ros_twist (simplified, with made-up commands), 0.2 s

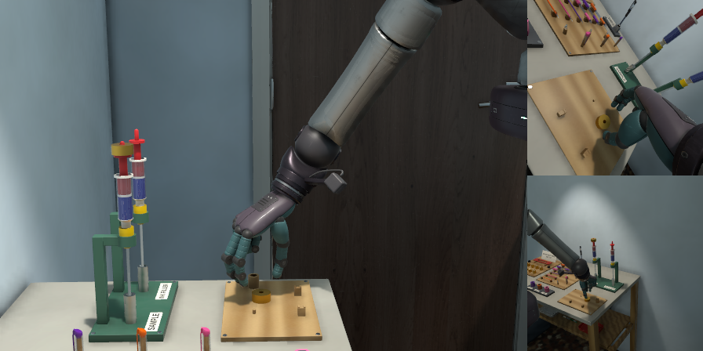R 591 61 55, 2 -5 -100, 93 36 0, 51, tips 15 14 124, 24 80 125, 6 80 125, -10 40 66, -22 39 60. Base. Camera 700 1121 446, -11 -97 -21, -99 11 -1

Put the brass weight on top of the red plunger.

twist: {linear: {x: -0.012, y: -0.001, z: -0.035}, angular: {x: 0.11, y: 0.05, z: -0.03}}
gripper: {position: 0.051}
thumb: {thumb_x: 0.000, thumb_y: 0.000, thumb_z: 0.000}
index: {index_x: 0.000, index_y: 0.000, index_z: 0.000}
middle: {middle_x: 0.000, middle_y: 0.000, middle_z: 0.000}
ring: {ring_x: 0.000, ring_y: 0.000, ring_z: 0.000}
little: {little_x: 0.000, little_y: 0.000, little_z: 0.000}
cmd_vel: {linear: {x: 0.000, y: 0.000}, angular: {z: 0.00}}
